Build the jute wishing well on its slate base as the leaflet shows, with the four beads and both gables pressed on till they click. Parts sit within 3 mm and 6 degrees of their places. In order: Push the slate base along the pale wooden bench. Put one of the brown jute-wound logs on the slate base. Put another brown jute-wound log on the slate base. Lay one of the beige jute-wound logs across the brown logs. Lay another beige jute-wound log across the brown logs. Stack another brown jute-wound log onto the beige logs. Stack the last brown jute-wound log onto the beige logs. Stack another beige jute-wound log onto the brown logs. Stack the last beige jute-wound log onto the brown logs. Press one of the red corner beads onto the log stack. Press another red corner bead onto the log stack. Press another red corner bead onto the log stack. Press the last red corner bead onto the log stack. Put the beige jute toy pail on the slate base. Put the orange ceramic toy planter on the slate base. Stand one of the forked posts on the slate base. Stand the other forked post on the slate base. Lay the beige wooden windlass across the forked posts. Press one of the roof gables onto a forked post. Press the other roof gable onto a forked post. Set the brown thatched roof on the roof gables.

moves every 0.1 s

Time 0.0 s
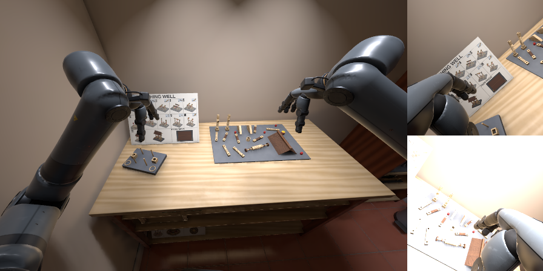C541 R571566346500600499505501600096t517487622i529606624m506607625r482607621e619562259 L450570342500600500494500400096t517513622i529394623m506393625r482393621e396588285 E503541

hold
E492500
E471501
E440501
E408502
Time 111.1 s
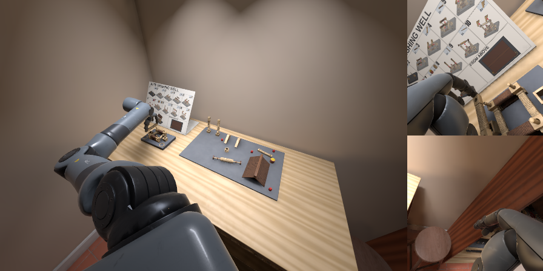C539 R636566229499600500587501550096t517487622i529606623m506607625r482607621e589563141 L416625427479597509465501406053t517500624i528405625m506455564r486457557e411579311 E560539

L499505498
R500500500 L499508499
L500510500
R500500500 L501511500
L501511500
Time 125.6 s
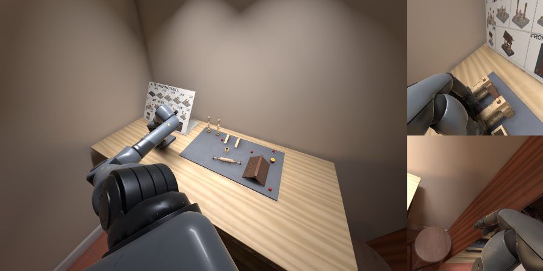C539 R636566229499600500587501550096t517487622i529606623m506607625r482607621e589563141 L429632415499600504586503449009t517466623i525441625m506441624r487458557e421594314 E560539

Lt500501500i500499500m500499500
Lt500501500i500498500m500498500
Lt500501500i500497500m500497500
Lt500502500i500497500m500497500
Lt500503500i500497500m500497500
L500500500i500497500m500497500r500501504
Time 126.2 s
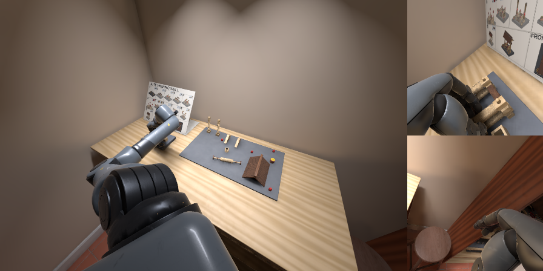C539 R636566229499600500587501550096t517487622i529606623m506607625r482607621e589563141 L429632415499600504586503449018t517470623i525436625m506436624r487458557e421594314 E560539

Lr500502506
Lr500501507
Lr500501506
Lr500500504
hold
Lr500500501
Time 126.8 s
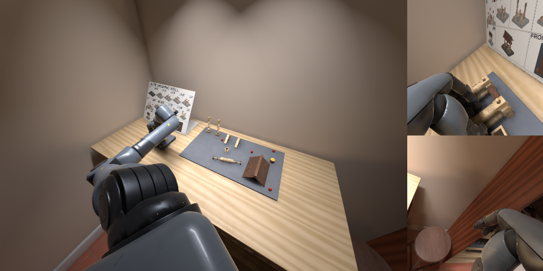C539 R636566229499600500587501550096t517487622i529606623m506607625r482607621e589563141 L429632415499600504586503449020t517471623i525434625m506435624r487460566e421594314 E560539

hold
L500496500
L500489500
L505483499500502500500e496493502
L514479498500506500500
L528482497500511500500
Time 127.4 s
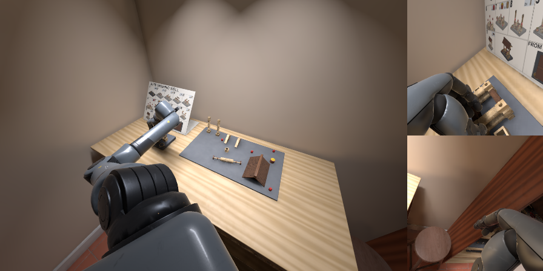C539 R636566229499600500587501550096t517487622i529606623m506607625r482607621e590563141 L431627414499600504585503447020t517471623i525434625m506435624r487460566e420592314 E560539

L545492495500518501500
L558501493499523501500
L563505492499525500500e501500502
L563505491499525499500e502498504
L563505490499525499500e505499507
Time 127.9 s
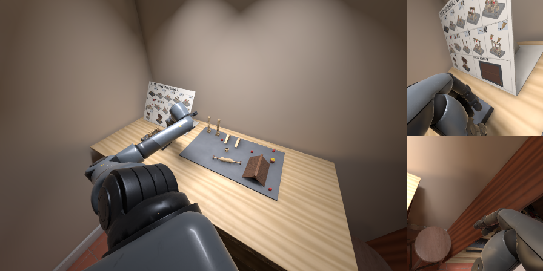C539 R636566229499600500587501550096t517487622i529606623m506607625r482607621e589563141 L461625410499600504555503417020t517471623i525434625m506435624r487460566e421592315 E560539

L564506490499525499500e507500510
L565506490500525499500e510500512
L564505490500524500500e512499514
L564505489499524500500e514498517
L564505489499525499500e517498519
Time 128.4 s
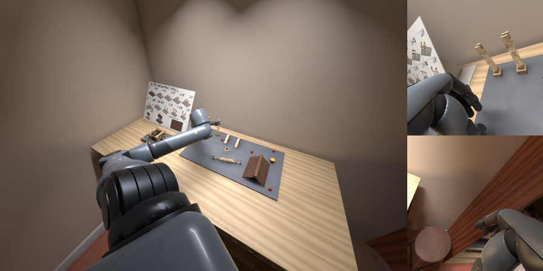C539 R636566229499600500587501550096t517487622i529606623m506607625r482607621e589563141 L496628404500600503512503401020t517471623i525434625m506435624r487460566e427592323 E560539

L563505490499525499500
L564505490499525499500
L564505490499525499500
L564505490500525500500
L563505490500525500500
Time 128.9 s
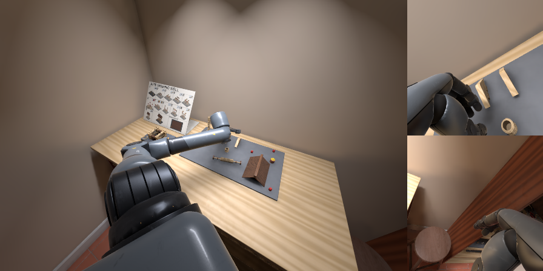C539 R636566229499600500587501550096t517487622i529606623m506607625r482607621e589563141 L531630398500600501466501406020t517471623i525434625m506435624r487460566e440591333 E560539

L563505490499525499500
L564505490499525499500
L561505490500523499500
L556505491500521499500
L543507494500517499500
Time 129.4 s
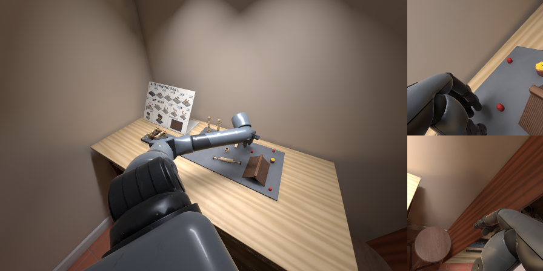C539 R636566229499600500587501550096t517487622i529606623m506607625r482607621e589563141 L560633392500600500431500427020t517471623i525434625m506435624r487460566e461592341 E560539

L525512496500510499500
R499500501 L510512499500504499500
hold
L500501501500500500500
hold
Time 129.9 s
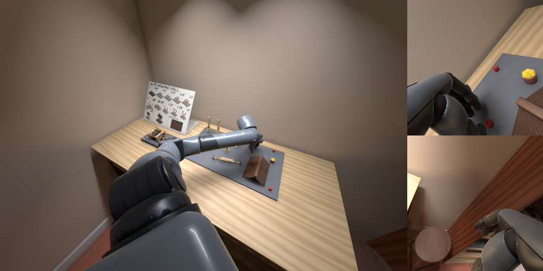C539 R636566229499600500587501550096t517487622i529606623m506607625r482607621e590563141 L570637391500600500422500437020t517471623i525434625m506435624r487460566e467594341 E560539

R500500499
L501500500
Lt500501500
Lt500505501i501494501m500503498
Lt500517503i502481503m500515486
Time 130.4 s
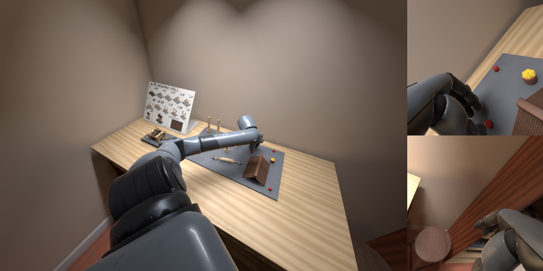C539 R636566229499600500587501550096t517487622i529606623m506607625r482607621e590563141 L570637391500600500422500437022t517473623i525433625m506435624r487460566e467594341 E560539

Lt500528501i503472501m500522468
Lt500531499i503468498m500518461
Lt500527496i502478496m500507469
Lm500501484
hold
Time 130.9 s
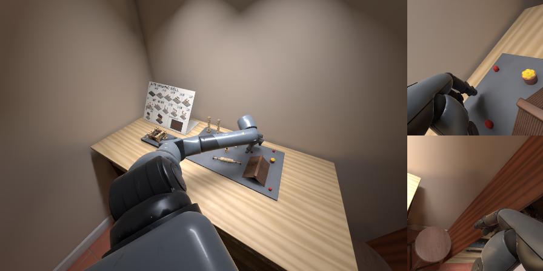C539 R636566229499600500587501550096t517487622i529606623m506607625r482607621e589563141 L570637391500600500422500437066t517510623i529398625m506457580r487460566e467594341 E560539

Lm500499496
Lt500498501i500501500m500499496
L499502500t500492502i499506500m500499497
L499505500t500489502i499509500
L500506500t500487501i499508499
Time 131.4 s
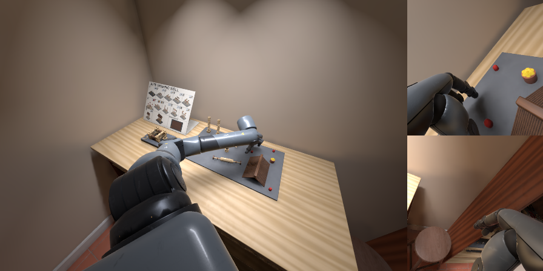C539 R636566229499600500587501550096t517487622i529606623m506607625r482607621e589563141 L570638391500600500422500437060t517507623i528406626m506456575r487460566e467594341 E560539

L500505500i499508494
L500504500i499510488
L499505500t500497496i499511485
L499505500t500493490i499510489
L500507500t500488484i499510494
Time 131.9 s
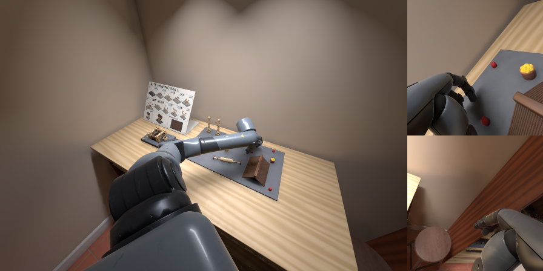C539 R636566229499600500587501550096t517487622i529606623m506607625r482607621e589563141 L570641391500600500422500437038t517494621i527423611m506456575r487460566e467595340 E560539

L500510500499500499500t500490486i499510498
L500513500t500490492i499505500
L499514500500500500500t500490498i500504500
L499513499t500499500
L500508500t500498499i499506498m500500498r500500499
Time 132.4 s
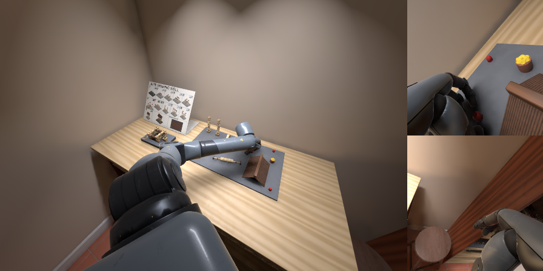C539 R636566229499600500587501550096t517487622i529606623m506607625r482607621e589563141 L570648391501600499422500437018t517479608i526432609m506456575r487460566e468597339 E560539

L500502500t500499500i500501500m500501500r500500501
Lt500497500m500500501
Lt500496500m500500501r500500501
Lt500498499i500504499m500500499r500500499
Lt500496499i499507498m500500497r500500497
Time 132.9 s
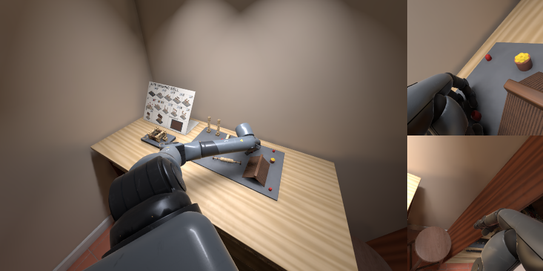C539 R636566229499600500587501550096t517487622i529606623m506607625r482607621e589563141 L570648391501600500422500437014t517476607i526434609m506456575r487460567e468598339 E560539

Lt500496499i499507498
Lt500495499i499505499m500500497r500500497
Lt500500501i500500502m500500502r500500502
Lt500497501i500502502m500500503
Lt500497501i500503501
